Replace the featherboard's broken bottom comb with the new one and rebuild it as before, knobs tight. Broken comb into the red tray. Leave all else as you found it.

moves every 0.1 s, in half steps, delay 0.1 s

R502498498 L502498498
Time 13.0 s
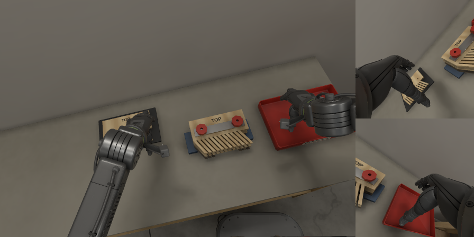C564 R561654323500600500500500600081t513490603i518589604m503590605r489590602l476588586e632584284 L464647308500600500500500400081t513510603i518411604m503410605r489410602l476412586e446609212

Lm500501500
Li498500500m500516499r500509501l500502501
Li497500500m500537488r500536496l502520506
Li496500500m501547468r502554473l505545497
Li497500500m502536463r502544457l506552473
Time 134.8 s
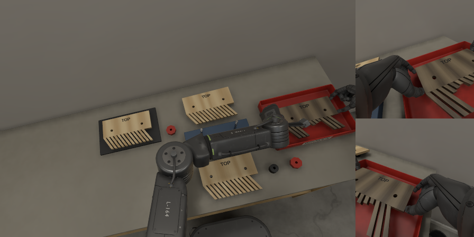C564 R619692348454588488480502598026t511513605i513567606m505537562r491534555l482533550e653628261 L569692337547588509524497403027t511488605i513433605m505463562r491466555l482467550e481645285

R478524494508500460500t515503499 L516524498492498540500t516495499
R478520494510500458500 L516520498492498542500i502503500
R480516494510500460500i503496500 L516514496492498540500
R480510496510500462500 L514510496492500536500
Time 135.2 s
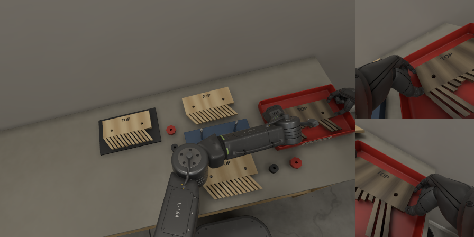C564 R618697347474596492480503598026t511512604i513566605m505537562r491534555l482533550e653627261 L569697337527596505524498403027t511487605i513433606m505463562r491466555l482467550e491646284

R482508496508500470500 L512506496494500528500
R484504496506500478500 L510502496496500518500t516496499
R488502498i502497500 L508500496498500510500
R492498498t514502500 L504500496500500506500t515497499e522506492
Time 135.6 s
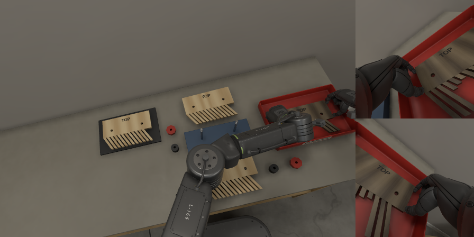C564 R618698347491599496481502598026t512513604i513565605m505537562r491534555l482533550e653627261 L570698337512599501524498403026t512487604i513433605m505463562r491466555l482467550e500644282

R498496500t513502500 L498498494500500504500e508510494
R504496500i501498500 L490498494t515498499i501503500
R510492502 L484494492
R514490502 L480492492500498500500
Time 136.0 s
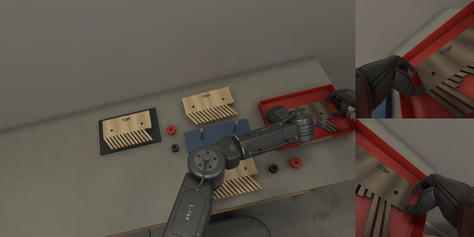C564 R619698348492600497481502598025t515513605i515564605m505537562r491534555l482533550e652627261 L569698336509600501524498403024t516486604i514436606m505463562r491466555l482467550e501645282

R516490502t509501499i499502500 L480490492t509500500i499498500
R516492502t505500499i498503500 L480492494t506501500
R512494500t503499500 L484494496
Rt494498501 Lt494502501i499499500
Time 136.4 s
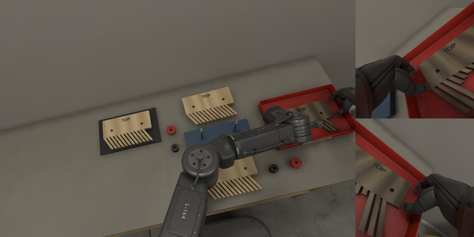C564 R621697348491600497481502598024t523514604i513566605m505537562r491534555l482533550e653627261 L566697335509600501524499403025t525486604i513434606m505463562r491466555l482467550e497645283

Rt491498501 Lt489502501
Rt491499500 Lt488502500
Rt494500500
hold
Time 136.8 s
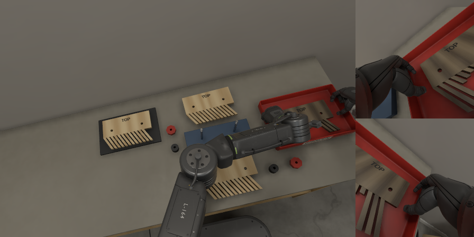C564 R622697348491600497481502598027t515512605i513567605m505537562r491534555l482533550e653627260 L565697335509600501525498403027t515488605i513434606m505463562r491466555l482467550e496645283

hold
hold
hold
R496496498 L496498498
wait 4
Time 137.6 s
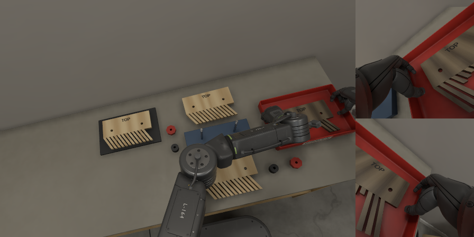C564 R622697348491600497481501598027t513512605i513567605m505537562r491534555l482533550e653627260 L565697336509600501525498403027t513488604i513434606m505463562r491466555l482467550e496645283

R498484496 L498482496e500484504
R498464496500500502500 L498464496502500498500e496464510
R498432496500500504500 L498430496502500496500e490434516
R498402498500500506500 L498402498502500494500e488412518
R496380498498500506500 L494378498502500494500e482396516
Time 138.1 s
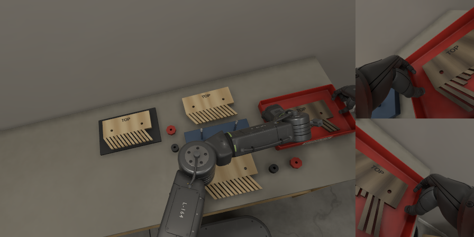C564 R622693348491600497481501598027t513512605i513567605m505537562r491534555l482533550e653626259 L565693335510600501525499403027t513488604i513434606m505463562r491466555l482467550e495641285

R490372498498500508500e504490492 L488372496502500492500e476394512
R470386496498500508500e500486498 L466386496502502492500e454402508
R444408496498500508500 L442410496502502492500e430410506
R410440496500500508500 L408442498500502492500e400434505
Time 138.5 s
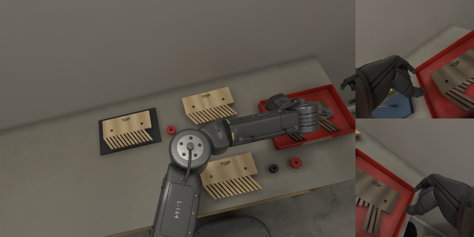C564 R621675348487599496481501598027t513512605i513567605m505537562r491534555l482533550e654625256 L564675335514599503525499403027t513488604i513434606m505463562r491466555l482467550e490625287

R382468497500500508500 L380468499502500492500e378448499
R364486497500500508500 L362486497500500492500e368444489
R356496495498500508500 L354494497502500492500e368444479
R354498495498500508500 L352498495500500492500e364458469
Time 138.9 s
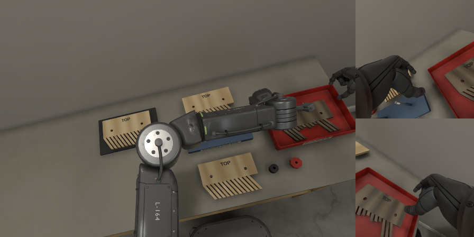C564 R605667348483598496481501598027t513512605i513567605m505537562r491534555l482533550e653622261 L548667335518598504524500403027t513488604i513434606m505463562r491466555l482467550e473615287

R354498495498500510500 L352500495500500492500e362478461
R354498495500500510500 L352500497500500492500
R354498495500500510500 L352500497500500492500
R354500495500500510500 L352502497502500492500
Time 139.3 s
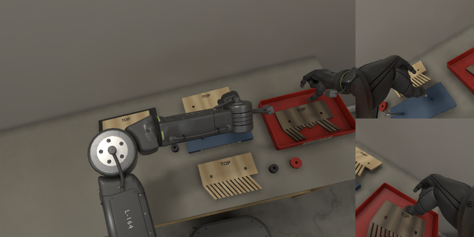C564 R582667348478597495481501598027t513512605i513567605m505537562r491534555l482533550e647619271 L526667335523597505524499403027t513488604i513434606m505463562r491466555l482467550e451609281

R354502495500500510500e430478582 L352504495502500492500
R354508495500500510500 L354508495502500492500
R356514495500500508500 L354514497502502494500
R356520495498500508500 L356520497502502494500
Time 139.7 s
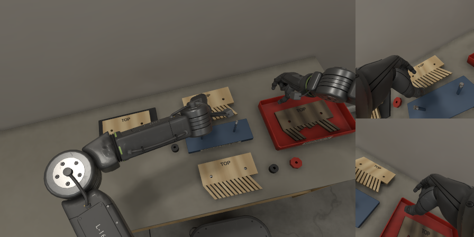C564 R560668347474596494481501598027t513512605i513567605m505537562r491534555l482533550e637616283 L503668335527596506524499403027t513488604i513434606m505463562r491466555l482467550e431612271

R358524495498502508500 L356526499502500492500
R358528495498502510500e396508573 L356530497502500492500
R358530495500500510500e392514567 L356532497502500492500
R358532495500500510500e386516561 L358530497502500492500
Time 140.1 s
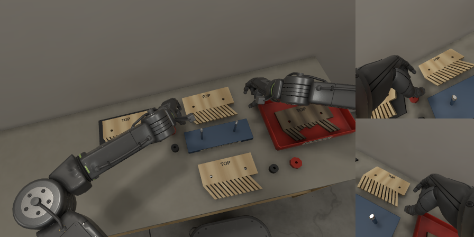C564 R537671347470595493482501598027t513512605i513567605m505537562r491534555l482533550e623616295 L480671334531595507523499403027t513488604i513434606m505463562r491466555l482467550e417617257

R358532495500500510500 L358532497502500492500
R360530495500500510500 L358530497502500492500
R360530497500500510500 L358530497504500492500e470518438
R360530497500502510500 L358530497e478514450
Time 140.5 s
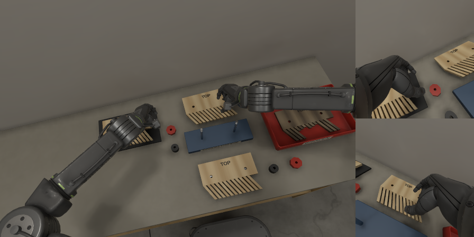C564 R514677346465593492482501598027t513512605i513567605m505537562r491534555l482533550e605619304 L458676334536593507522499403027t513488604i513434606m505463562r491466555l482467550e409621244

R360532497500502510500 L358532497504500494500
R362532497500502510500e370536513 L358530497504500494500
R362532497500500508500 L360530497502500492500
R362530497500500508500 L360530499502500492500
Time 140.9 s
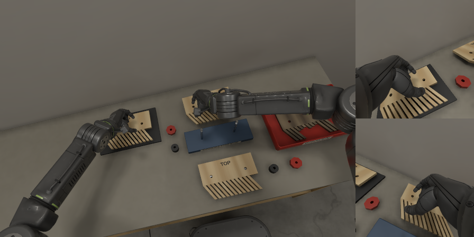C564 R492682345461592492482501598027t513512605i513567605m505537562r491534555l482533550e586624308 L436682334539591508522499402027t513488604i513434606m505463562r491466555l482467550e405624236

R362530497502500508500 L360530499502500492500
R368528497502502510500 L366528499504500494500
R376526497502502510500 L376526497504500494500
R400520499e398556461 L400520497504500496500
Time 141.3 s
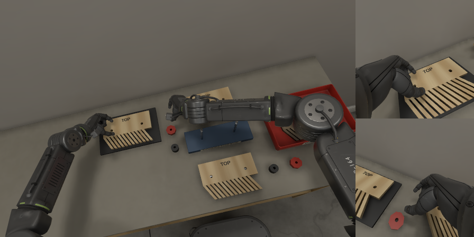C564 R470687345457590491482501598027t513512605i513567605m505537562r491534555l482533550e565631306 L414687333544589509522499402027t513488604i513434606m505463562r491466555l482467550e405629234

R428516498500500506500e424554464 L426516496
R460510500 L458508498
L482502498502500500500
hold
